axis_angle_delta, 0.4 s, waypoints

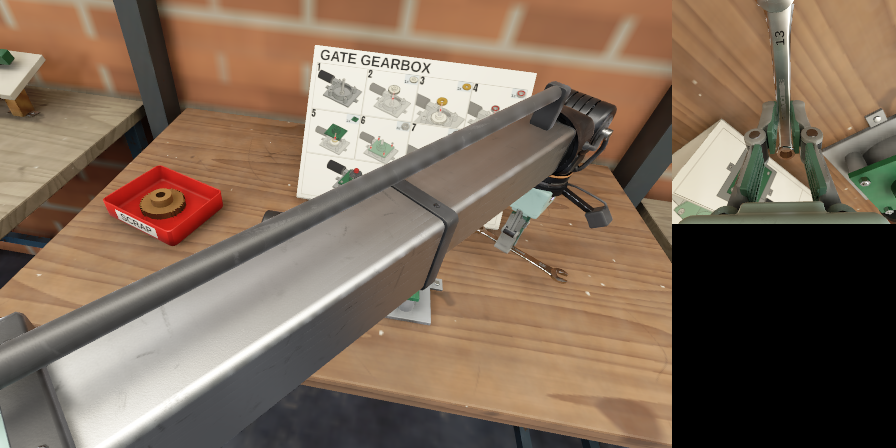R 955 -122 63, 0 2 -100, -100 8 1, 12. Base. Camera 384 -172 512, 59 44 -68, 64 -76 6

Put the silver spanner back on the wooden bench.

position: 2.0 -4.1 -4.3; rotation: -0.96 -0.19 -0.22 0.9; gripper: 0.0
base: 0.0 0.0 0.0
